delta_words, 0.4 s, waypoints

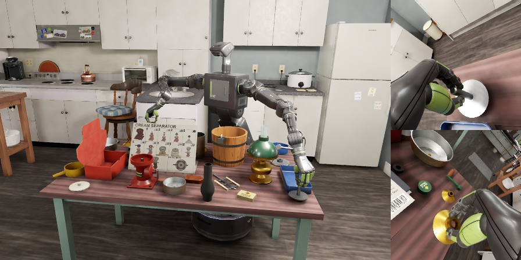R -312 570 2024, 0 100 0, -100 0 -5, 20, tips 15 28 124, 24 60 125, 6 64 124, -10 43 56, -22 42 51. L 511 663 1251, 0 100 0, -24 0 97, 8, tips 15 -32 124, 24 -57 125, 6 -55 125, -10 -40 64, -21 -39 57. Base. Camera 748, 0 30 95, 100 -1 0

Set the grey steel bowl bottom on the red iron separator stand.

R right 0 close 15t501508498i499495498m500497499r500500500l501499501 L up 3 close 8t501489497i499506498m500504498r500500496l500499496
